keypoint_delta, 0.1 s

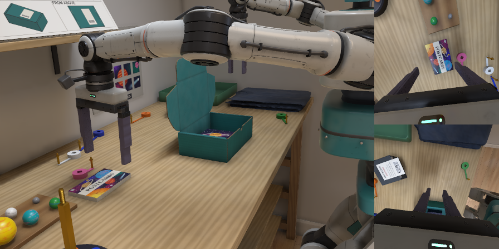R 179 213 1303, 0 100 0, 89 0 -46, 40. L -212 325 805, -2 100 3, -83 -3 56, 119. Base. Camera 1216, -1 31 95, 100 4 0

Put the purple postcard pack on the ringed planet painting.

R500500500500500500500500500 L478529501490500481508500512 B500500500
